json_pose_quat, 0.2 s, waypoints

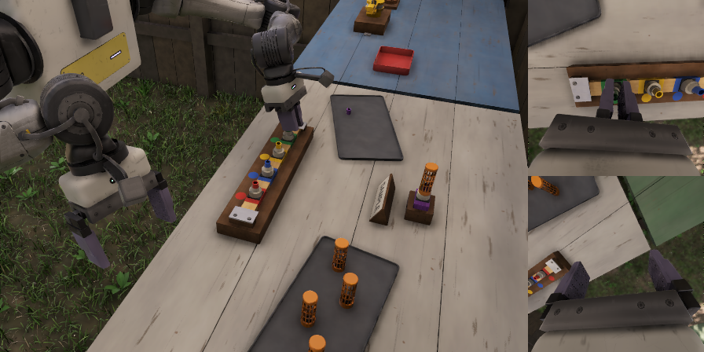R 419 -373 204, 29 -11 -95, -35 -94 0, 94. L 476 131 86, 29 -6 -95, -18 -98 0, 11. Camera 728 -689 628, -28 72 -63, 93 36 0
{"right": {"position": [0.419, -0.373, 0.204], "rotation": [0.028, 0.972, -0.173, 0.153], "gripper": 0.094}, "left": {"position": [0.476, 0.131, 0.086], "rotation": [0.015, 0.984, -0.091, 0.149], "gripper": 0.011}}

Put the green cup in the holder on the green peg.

{"right": {"position": [0.419, -0.372, 0.204]}, "left": {"gripper": 0.008}}
